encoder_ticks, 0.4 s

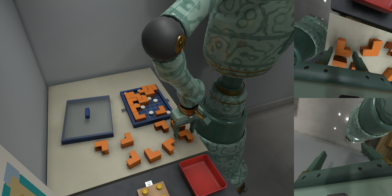R joints -2 60 -54 120 68 -86 80, 130 -282 784, -26 4 -96, 3 100 3, 110. L joints 0 80 -88 122 10 -48 75, 31 375 779, 0 -1 -100, 49 87 0, 61. Torso joints 424. Base. Camera -202 898 1410, 48 -60 -64, -78 -63 0
2030,2728,1429,3408,2821,1064,2961,110,2043,2961,1049,3431,2158,1504,2904,61,424,0,0,2048

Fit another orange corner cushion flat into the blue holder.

2030,2728,1429,3408,2821,1064,2961,110,2043,2960,1049,3430,2158,1505,2903,43,424,0,0,2048
